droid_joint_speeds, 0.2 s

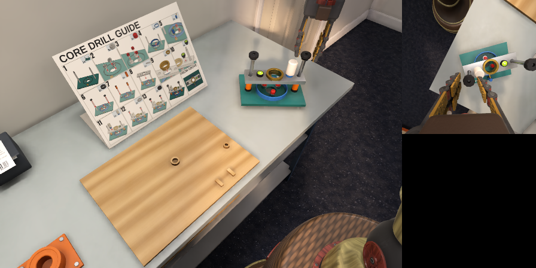R joints 45 18 23 77 0 62 -167, 482 -452 179, 0 0 -100, 85 53 0, 43. Torso joints 131. Camera 170 294 700, 46 -42 -78, -69 -72 -1

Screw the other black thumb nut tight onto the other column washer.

[0.00, 0.00, 0.00, 0.00, 0.00, 0.00, 0.00, 0.85, 0.000]
